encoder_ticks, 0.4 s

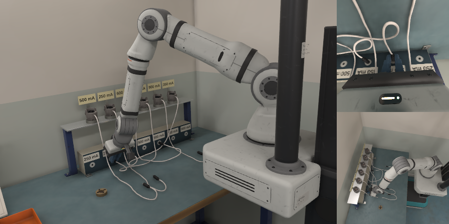R joints -29 57 106 48 -24 -21, 630 244 45, 61 0 -80, 0 100 -1, 10. Torso joints 590. Camera -422 754 545, 77 -59 -26, -62 -78 -6
1713,2698,3255,2591,1775,1806,10,590

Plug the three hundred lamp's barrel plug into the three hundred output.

1725,2710,3217,2617,1793,1766,0,590
